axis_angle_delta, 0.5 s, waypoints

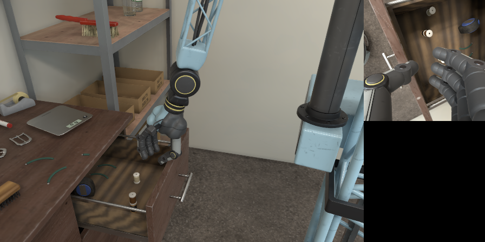R 47 627 239, -8 30 -95, 19 94 28, 22, tips 0 -23 175, 30 23 178, 0 23 178, -30 21 178. Camera -624 248 806, 79 35 -50, 40 -91 0

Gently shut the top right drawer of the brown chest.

position: 5.1 -10.1 -2.8; rotation: 0.65 0.26 0.72 16.3; gripper: 2.2; thumb: 0.0 -0.1 0.1; index: 0.0 -0.1 0.0; middle: 0.0 -0.1 0.0; ring: 0.0 0.1 0.0
